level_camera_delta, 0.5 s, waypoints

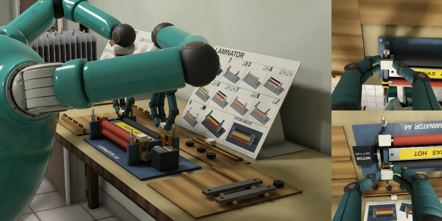R -3 395 1450, -1 100 2, -49 -2 87, 22, tips 0 -20 145, 12 19 146, -12 19 146. L -131 419 1683, -2 100 2, 47 3 -88, 22, tips 0 20 145, 12 -19 146, -12 -19 146. Base. Camera 1308, 0 24 97, 100 0 0

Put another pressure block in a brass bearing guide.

R497503498499497501485t500507498i500494499m500495498 L500500500500500500485t500491497i500508498m500507498 B500500500
